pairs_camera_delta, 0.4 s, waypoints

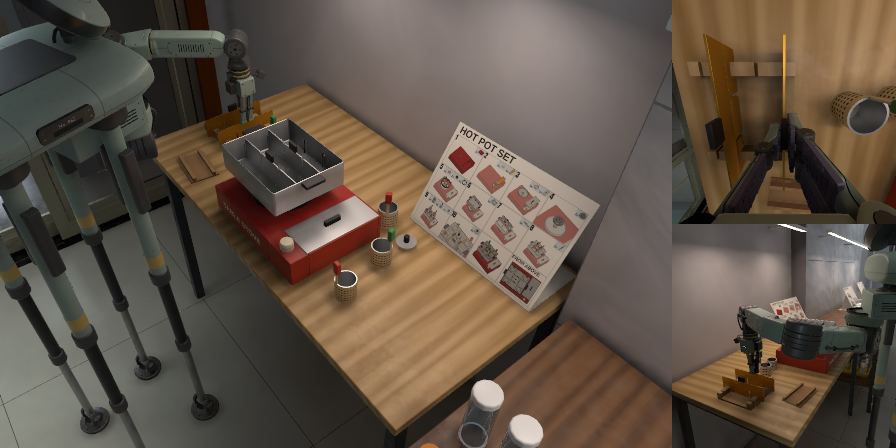R -295 -350 1825, 0 73 68, 62 53 -57, 8. Base. Camera 1080, 0 -73 -68

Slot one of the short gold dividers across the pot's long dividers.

position x=+8 y=-58 z=-79 rotation rx=+0.1 ry=+0.0 rz=+0.0 grip=-8 | base forward=+0 left=+0 turn_left=+0.0
